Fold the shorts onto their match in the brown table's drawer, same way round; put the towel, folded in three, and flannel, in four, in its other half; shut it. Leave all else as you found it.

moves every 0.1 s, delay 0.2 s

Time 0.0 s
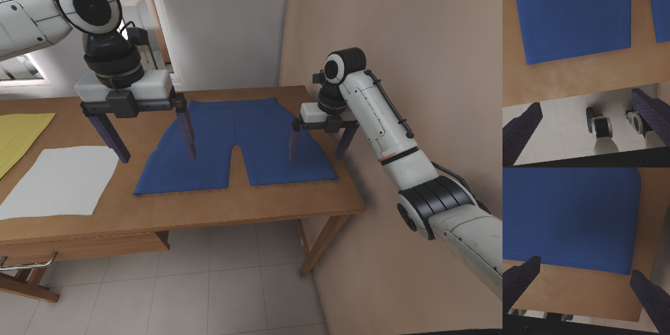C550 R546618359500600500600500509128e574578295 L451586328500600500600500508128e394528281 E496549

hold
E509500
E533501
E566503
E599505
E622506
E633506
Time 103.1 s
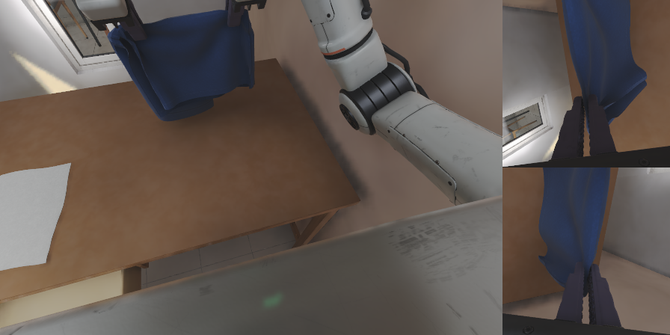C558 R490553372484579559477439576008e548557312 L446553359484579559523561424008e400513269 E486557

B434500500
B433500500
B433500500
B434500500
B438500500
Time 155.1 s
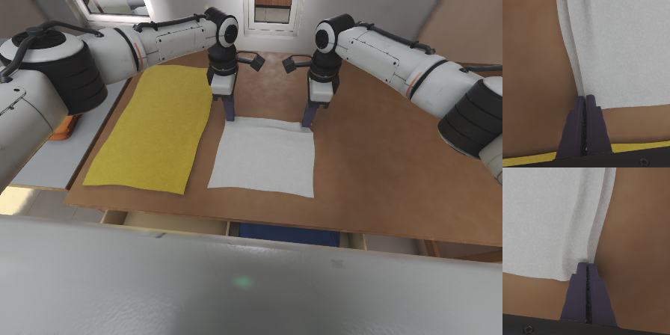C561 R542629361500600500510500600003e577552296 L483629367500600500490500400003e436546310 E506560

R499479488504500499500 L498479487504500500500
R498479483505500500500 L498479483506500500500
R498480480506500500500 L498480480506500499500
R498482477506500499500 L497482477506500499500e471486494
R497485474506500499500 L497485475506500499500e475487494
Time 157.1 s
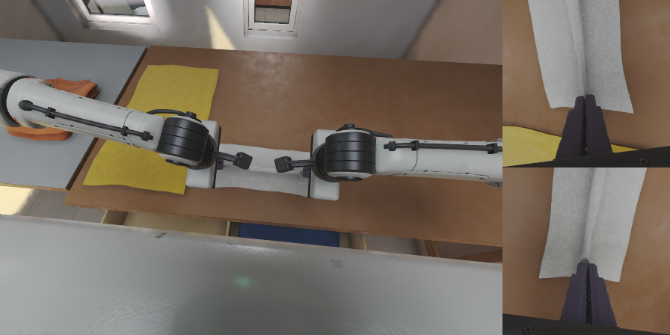C561 R537628316504592540509460591003e608559278 L478628322504592540491540409003e403545301 E506560

R500502499
hold
hold
R500499499 L500499499499500500500
R500499498500500500518 L500498498498501500517
hold
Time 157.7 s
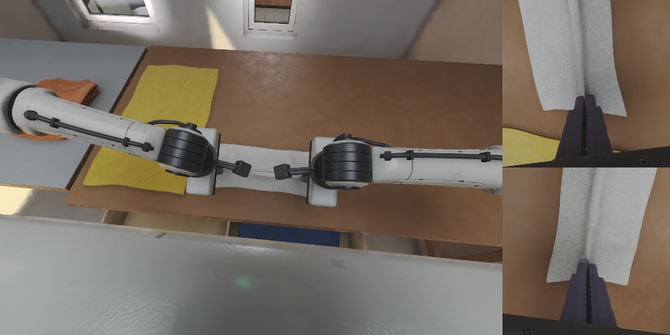C561 R536629315504592540509460591003e608559278 L478630321504591540491540409003e403547300 E506560

hold
hold
hold
hold
R499500499499500500500 L500500499499500500500
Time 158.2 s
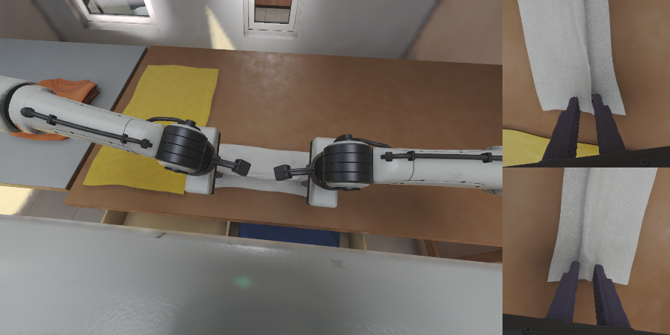C561 R537629315504592540509460591021e608559278 L478629321504592539490539408020e403546300 E506560

R499500496495500500500 L500501496495500500500
R499501492490500501500 L499502492491500501500
R499502488488500501500 L498503488488500502500
R499503485487500501500 L499502485487500502500
R498502484487500502500e499495503 L499501484487500501500
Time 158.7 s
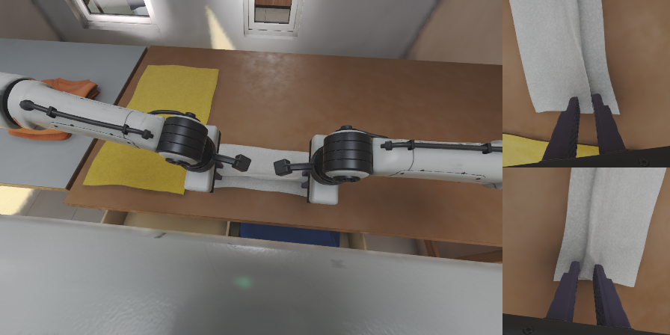C561 R536630311504596528509472595021e607559278 L477630317503596528490528404020e403545301 E506560

R497501483488500502500 L498501483488500501500
R498500483490500501500 L498501483490500501500
R498500484492500501500 L498500484493500501500
R499498486495500500500 L498497486495500501500
R499494489497500500503 L498494489496500501503
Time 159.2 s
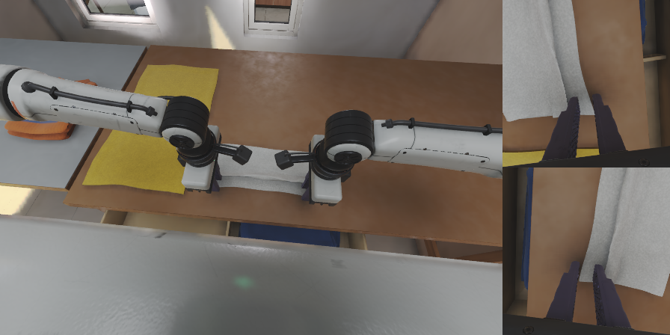C561 R535630302501600508510492599021e607557279 L477630308501600508490508401020e403544301 E506560

R499486493498500500500 L499487493
R500479497498500500508 L500479497498500500508
R500472502497500500500 L500471502497500500500e499482501
R501467506497500500514 L501467506497500500506
R501464512498500500500 L502465512498500500500
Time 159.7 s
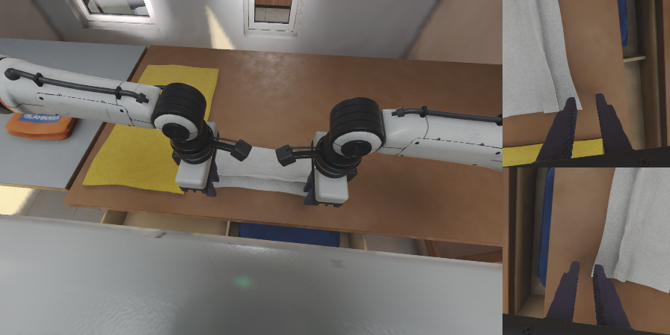C561 R535621299501600503510497599029e607554280 L476621305501600503489503401028e402540301 E506560

R501466515498500500504 L502466515498500501504
R501472516 L501472516
R502478515 L502478515
R501485511 L502485511
R501490507 L501491507
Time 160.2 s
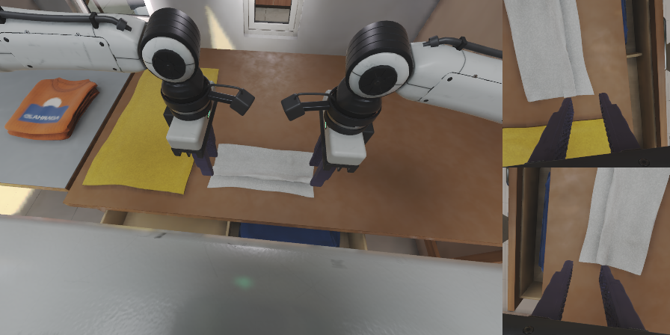C561 R536604307501600501510499600039e606545283 L477604313500600500490500401038e403532301 E506560

L500495504
R500499501 L500498502500500500503
hold
hold
hold
